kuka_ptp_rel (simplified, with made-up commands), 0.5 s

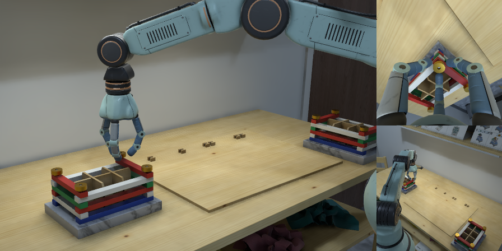R joints -37 65 41 -4 70 -153, 548 415 114, -1 -1 -100, -98 -19 1, 33, tips 0 -25 146, 21 12 146, -21 12 146. Torso joints 308. Base. Camera -397 1043 514, 71 -64 -28, -67 -75 1

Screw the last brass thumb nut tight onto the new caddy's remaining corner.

PTP_REL {A1 -0.10, A2 -0.38, A3 0.78, A4 -0.20, A5 -0.55, A6 -13.57}
GRIP(33.3)
SET_thumb({thumb_x 0.0, thumb_y 2.0, thumb_z 0.0})
SET_index({index_x -1.6, index_y -1.0, index_z 0.0})
SET_middle({middle_x 0.9, middle_y -1.0, middle_z 0.1})
